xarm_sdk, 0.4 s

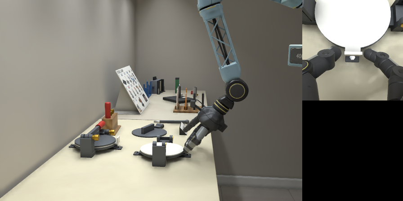R 540 -215 946, 53 -31 -79, -50 -87 1, 41, tips 0 -33 176, 30 123 158, 0 31 178, -30 123 158. Camera 1141 933 1345, -36 -92 -17, -93 36 0
arm.set_servo_cartesian([540.0, -214.9, 946.4, 179.6, -37.7, -29.6])
arm.set_gripper_position(229)
arm.move_thumb(0.0, -33.4, 176.0)
arm.move_index(30.3, 122.9, 158.1)
arm.move_middle(0.0, 31.0, 177.6)
arm.move_ring(-30.3, 123.4, 157.9)

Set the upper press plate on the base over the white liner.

arm.set_servo_cartesian([535.9, -215.2, 960.6, 179.1, -37.1, -28.8])
arm.set_gripper_position(224)
arm.move_thumb(0.0, -31.4, 176.1)
arm.move_index(30.3, 123.9, 157.3)
arm.move_middle(0.0, 30.4, 177.8)
arm.move_ring(-30.3, 124.4, 157.6)
